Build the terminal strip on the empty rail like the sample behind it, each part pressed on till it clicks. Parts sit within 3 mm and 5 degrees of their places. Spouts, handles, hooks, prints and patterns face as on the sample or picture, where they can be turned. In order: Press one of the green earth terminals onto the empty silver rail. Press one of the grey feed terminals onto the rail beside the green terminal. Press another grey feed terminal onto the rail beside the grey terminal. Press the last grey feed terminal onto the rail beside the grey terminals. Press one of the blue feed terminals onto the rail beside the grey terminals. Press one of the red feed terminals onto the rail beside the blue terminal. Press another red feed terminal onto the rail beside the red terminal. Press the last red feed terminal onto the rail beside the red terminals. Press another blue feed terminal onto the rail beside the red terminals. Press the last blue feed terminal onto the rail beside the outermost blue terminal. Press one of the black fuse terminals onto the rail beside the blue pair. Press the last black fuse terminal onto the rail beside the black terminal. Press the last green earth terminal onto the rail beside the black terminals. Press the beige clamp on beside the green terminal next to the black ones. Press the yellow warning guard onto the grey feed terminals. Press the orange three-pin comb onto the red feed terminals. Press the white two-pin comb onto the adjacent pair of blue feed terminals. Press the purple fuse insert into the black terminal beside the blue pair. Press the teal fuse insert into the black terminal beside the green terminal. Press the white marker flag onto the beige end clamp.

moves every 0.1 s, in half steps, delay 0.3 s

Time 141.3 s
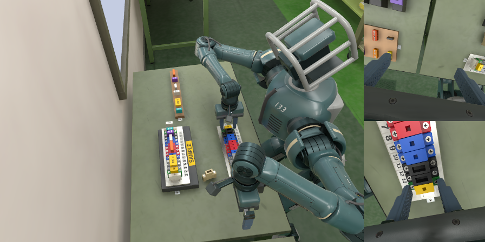C547 R530747466501600499401501489044e509691538 L522692346499600501492499600110e586672323

R461486408500490500500e481486411
R455494399500488500500
R454500398500488500500
R454502398500488500500
R454504398499488503500
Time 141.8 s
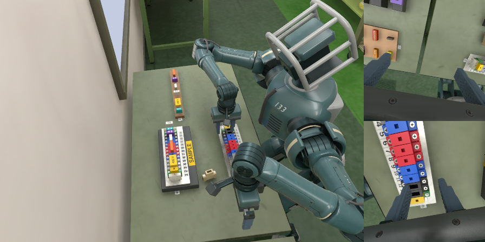C547 R523740449501600500401501483047e505687520 L522692346499600501492499600110e586672323

R456504401499488503500
R466504423499490503500
R476506447498492501500
R476512449498494501500
R473518442500494500500
